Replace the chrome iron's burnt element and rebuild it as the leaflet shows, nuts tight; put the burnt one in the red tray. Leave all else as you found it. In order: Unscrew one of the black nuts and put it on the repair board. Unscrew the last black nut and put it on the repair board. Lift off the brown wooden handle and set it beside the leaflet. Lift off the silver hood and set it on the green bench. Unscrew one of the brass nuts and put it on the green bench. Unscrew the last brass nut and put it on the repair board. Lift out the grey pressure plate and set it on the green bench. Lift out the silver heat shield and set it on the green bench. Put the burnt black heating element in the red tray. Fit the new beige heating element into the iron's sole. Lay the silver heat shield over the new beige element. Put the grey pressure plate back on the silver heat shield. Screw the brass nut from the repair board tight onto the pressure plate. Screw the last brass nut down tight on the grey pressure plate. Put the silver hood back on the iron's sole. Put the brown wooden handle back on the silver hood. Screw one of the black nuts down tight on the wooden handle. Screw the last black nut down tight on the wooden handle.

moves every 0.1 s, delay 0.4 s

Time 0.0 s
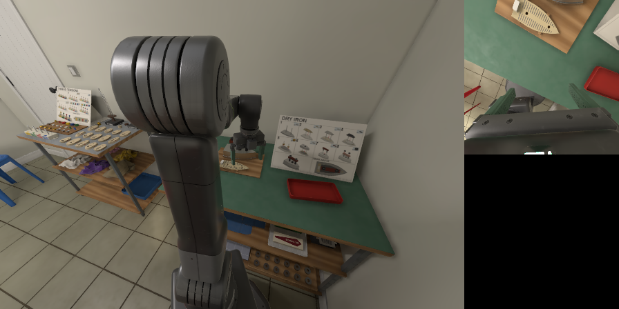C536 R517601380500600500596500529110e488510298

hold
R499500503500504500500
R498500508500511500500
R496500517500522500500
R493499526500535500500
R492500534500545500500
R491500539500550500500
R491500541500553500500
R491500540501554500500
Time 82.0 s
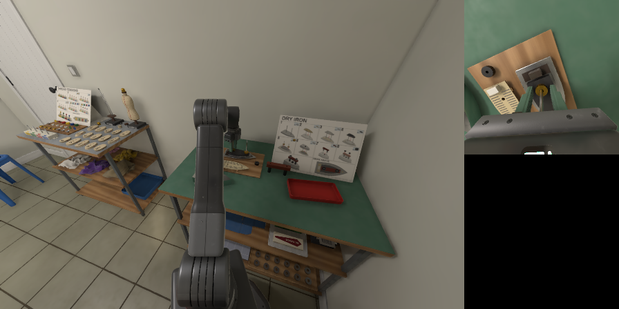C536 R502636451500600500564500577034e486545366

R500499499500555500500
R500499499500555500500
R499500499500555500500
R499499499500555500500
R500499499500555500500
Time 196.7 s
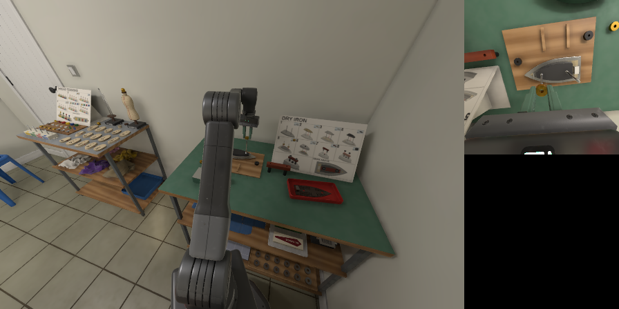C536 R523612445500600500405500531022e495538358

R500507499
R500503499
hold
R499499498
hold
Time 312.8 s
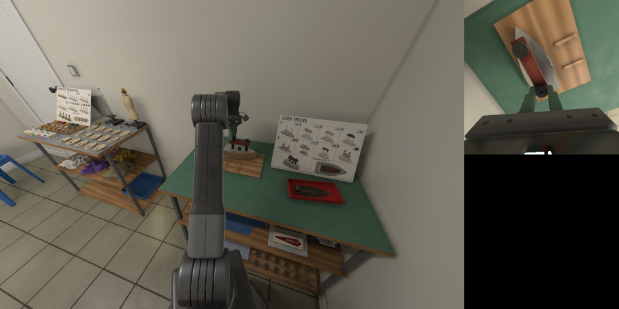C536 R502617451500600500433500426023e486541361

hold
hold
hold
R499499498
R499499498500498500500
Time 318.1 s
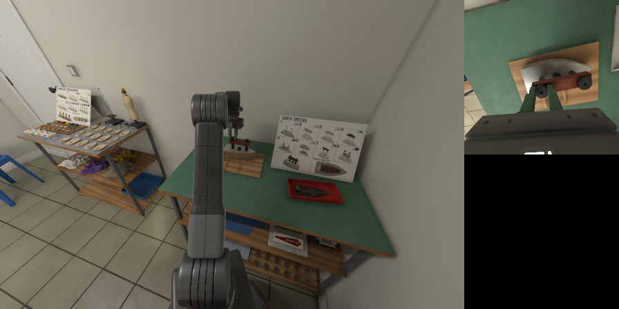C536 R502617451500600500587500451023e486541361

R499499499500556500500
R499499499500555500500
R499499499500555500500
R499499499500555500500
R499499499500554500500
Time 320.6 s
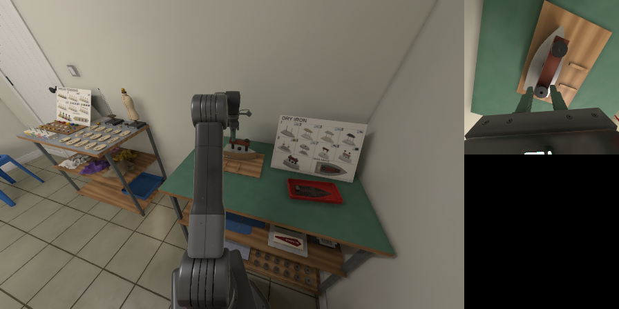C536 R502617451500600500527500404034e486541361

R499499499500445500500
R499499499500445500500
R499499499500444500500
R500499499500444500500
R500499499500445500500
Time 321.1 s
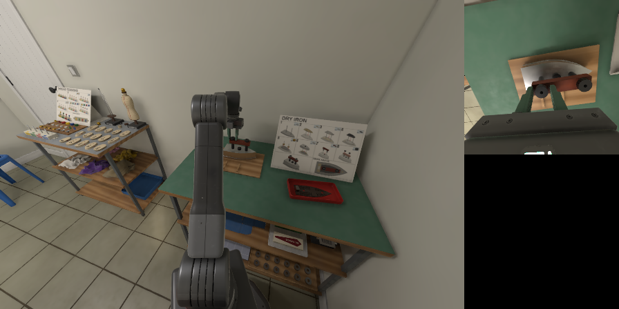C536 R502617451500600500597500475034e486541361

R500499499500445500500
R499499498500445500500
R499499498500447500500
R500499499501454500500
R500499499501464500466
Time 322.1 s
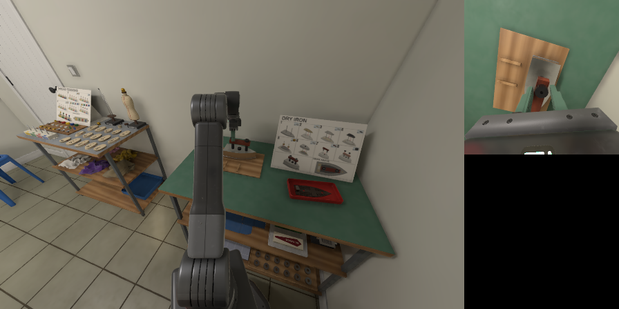C536 R502617451500600500486500599034e486540361

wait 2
R499499499500514500500
R499499499500530500500
R499499499500542500500
R499499499500550500500
R499499499500554500500
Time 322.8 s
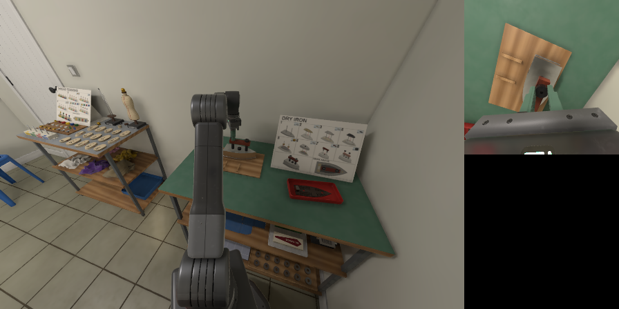C536 R502617451500600500484500599023e486541361

R499499499500555500500
R499499499500555500500
R500499499500556500500
R500499499500556500500
R499499499500555500500
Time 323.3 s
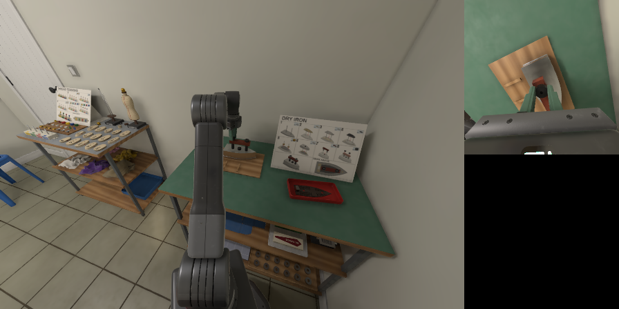C536 R502617451500600500566500575023e486541361

R499499499500555500500
R499499499500555500500
R500499499500555499500
R500499499500555499500
R500499499500555500500
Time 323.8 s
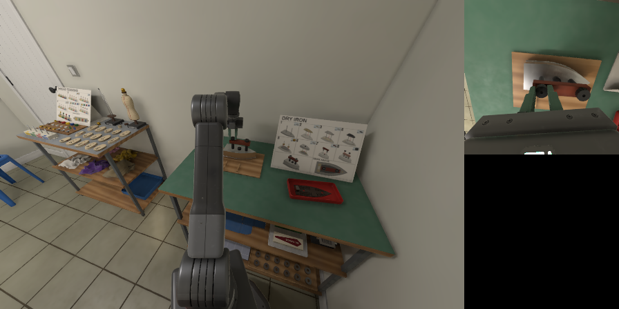C536 R502617451500600500598500480023e486541361

R500499499500555500500
R499499499500556500500
R499499499500556500500
R499499499500555500500
R500499499500555500500
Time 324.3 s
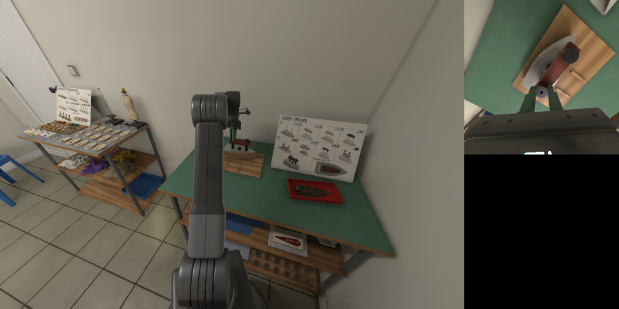C536 R502617451500600500532500405023e486541361

R500499499500555500500
R500499499500554500500
R499499499500546500500
R499499499500535500511
R499499499500520500500
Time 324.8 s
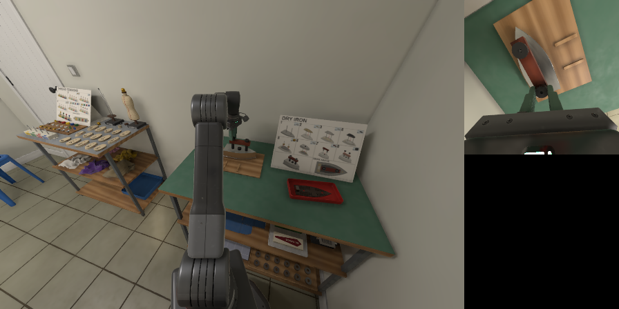C536 R502617451500600500433500426023e486541361

hold
hold
R500499498500497500500
R500499498500486500500
R500499499500472500500
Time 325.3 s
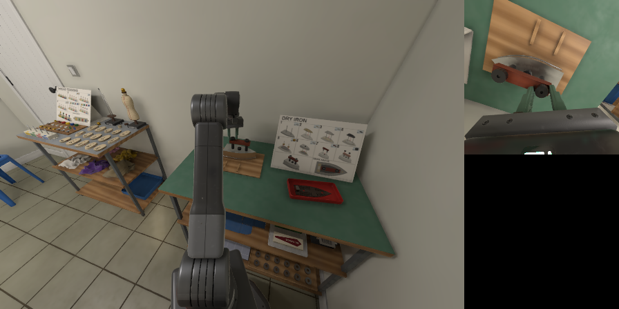C536 R502617451500600500402500481034e486541361

R500499499500458500500
R500499499500449500500
R499499499500446500500
R499499499500445500500
R499499499500445500500
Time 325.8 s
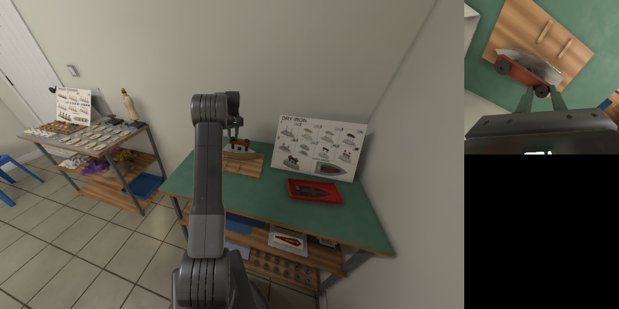C536 R502617451500600500412500452034e486541361

R500499499500445500500
R500499499500445500500
R500499499500445500500
R499499498500445500500
R499499498500445500500
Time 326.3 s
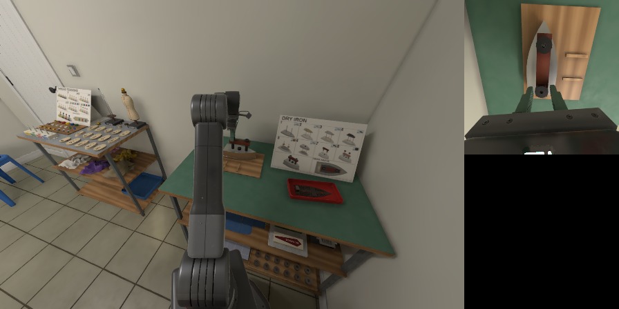C536 R502617451500600500496500400034e486541361

R500499499500445500500
R500499499500445500500
R500499499500445500500
R499499499500444500500
R499500499500444500500
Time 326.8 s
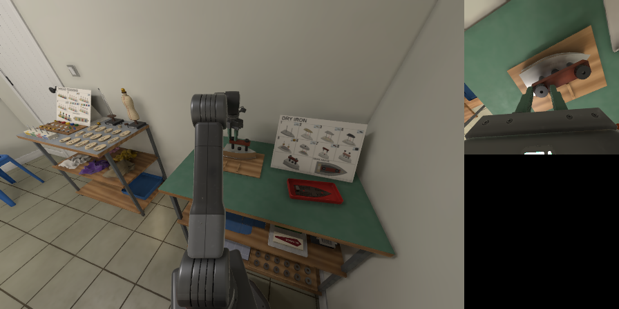C536 R502617451500600500585500447034e486541361

R500499499500445500500
R500499499500445500500
R500499499500445500500
R499499499501445500500
R499499499501447500500
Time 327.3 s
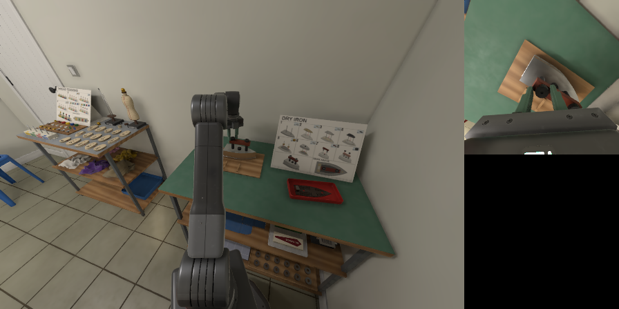C536 R502617451500600500588500547034e486541361

R500499499500454500500
R500499499500464500466
R500499499500480500500
hold
hold
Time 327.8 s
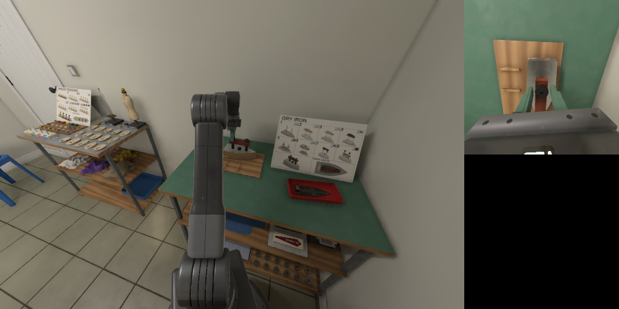C536 R502617451500600500506500600034e486541361

hold
hold
hold
hold
R499499499500514500500
R499499499500530500500
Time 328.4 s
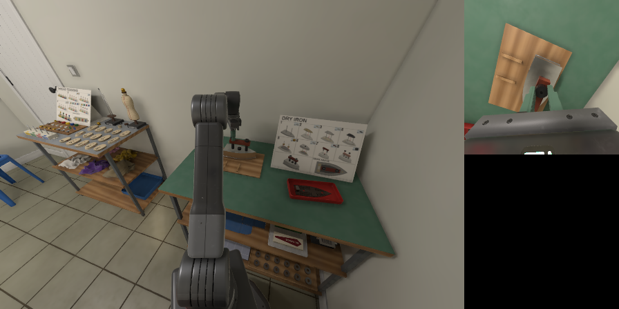C536 R502617451500600500481500598023e486541361

R499499499500543500500
R499499499500552499500
R499499499500556499500
R499499499500556500500
R499499499500556500500
R499499499500557500500
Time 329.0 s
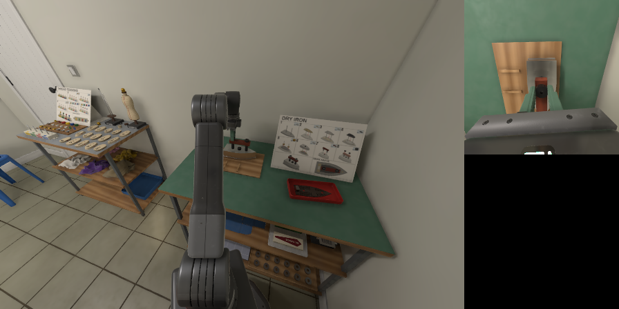C536 R502617451500600500531500595023e486541362

R499499499500557499500
R500499499500557499500
R500499499500556500500
R500499499500556500500
R500499499500557499500
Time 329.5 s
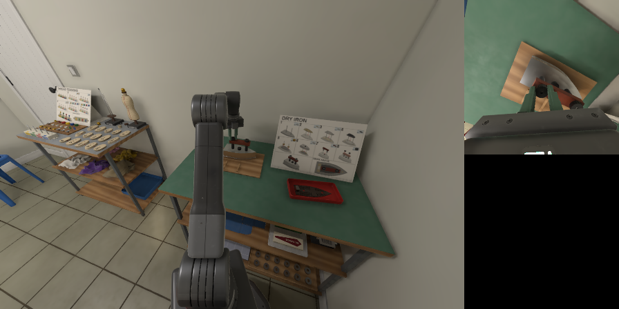C536 R502617451500600500598500518023e486541361

R499499499500557500500
R499499499500556500500
R500499499500556500500
R500499499500557500500
R500499499500555500500
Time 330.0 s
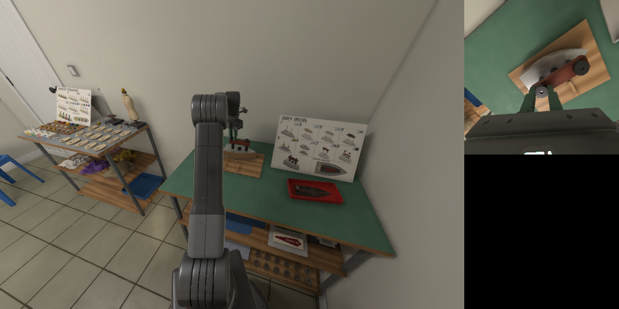C536 R502617451500600500563500422023e486541361

R500499499499547500500
R500499498500539500500
R500499498500533500500
R500499499500528500500
R500499498500523500500
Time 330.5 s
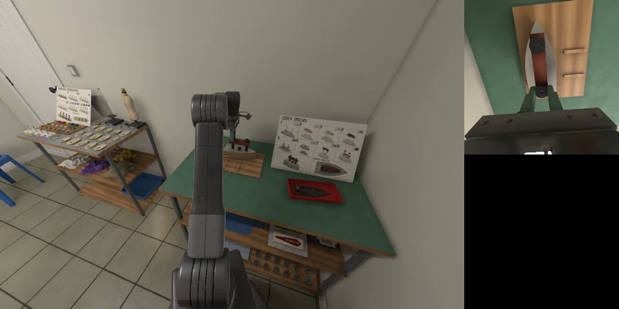C536 R502617451500600500464500407023e486541361

R500499498500518500500
R500499498500511500500
hold
hold
R500499498500501500516
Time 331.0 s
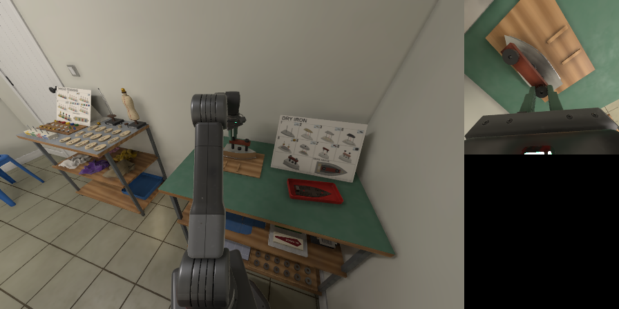C536 R502617451500600500422500437023e486541361

hold
hold
hold
R499499499
hold
hold
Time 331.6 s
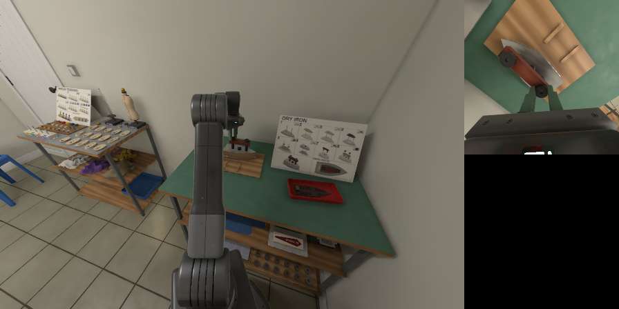C536 R502617451500600501419500442023e486541361

hold
R500494499
R500487499
R499476498
R499466495500500500531
R498459486
R498458477
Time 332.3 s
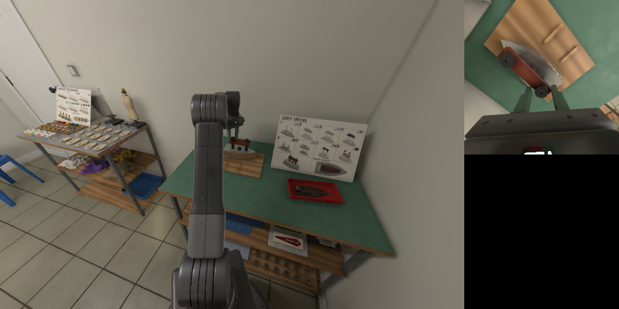C536 R502617451500600500418500442039e486540361

R498464471
R497473471
R498482479
R499489487
R499495493
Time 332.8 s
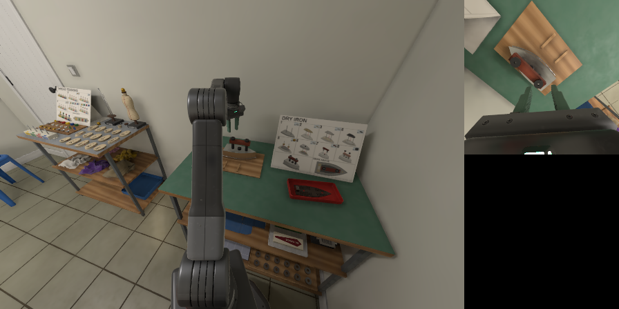C536 R502599445500600500418500442039e486534354

R499498497
hold
hold
hold
hold
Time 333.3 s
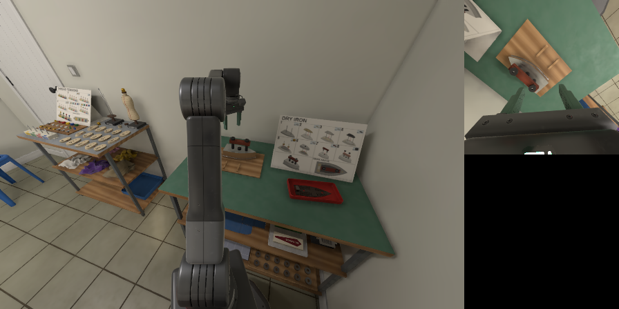C536 R501590436500600500418500442070e485527345

hold
hold
hold
hold
hold
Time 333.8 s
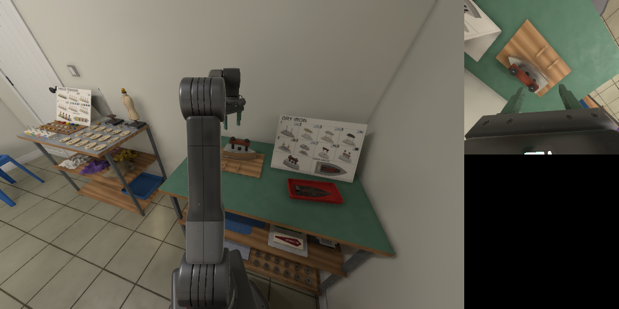C536 R501590436500600500418500442070e485527345

hold
hold
hold
hold
hold
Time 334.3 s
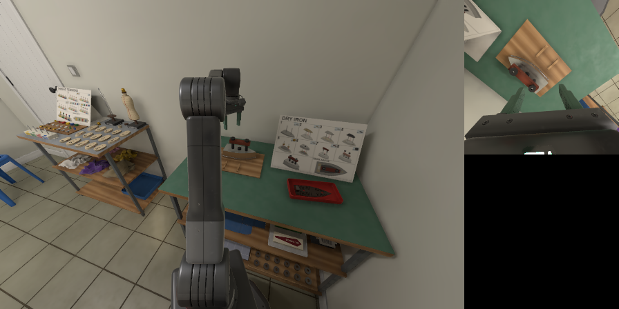C536 R501590436500600500418500442070e485527345

done
